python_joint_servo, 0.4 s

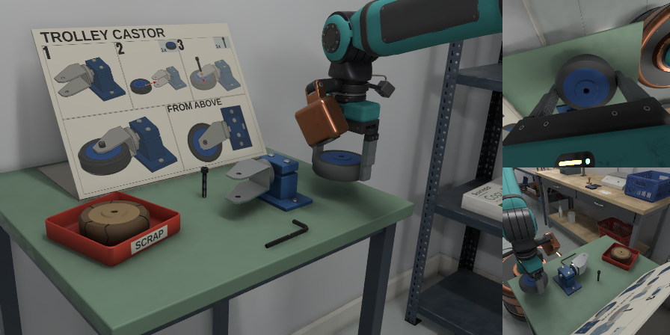R joints -10 -1 107 0 74 -105, 623 103 902, 0 0 -100, -90 -43 0, 100. Camera -197 516 1216, 90 -27 -34, -27 -96 4
arm.servo_j([-0.183, -0.026, 1.876, -0.002, 1.291, -1.831])
arm.gripper.move(0.100)

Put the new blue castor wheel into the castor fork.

arm.servo_j([-0.361, -0.056, 1.768, -0.003, 1.429, -1.653])
arm.gripper.move(0.090)
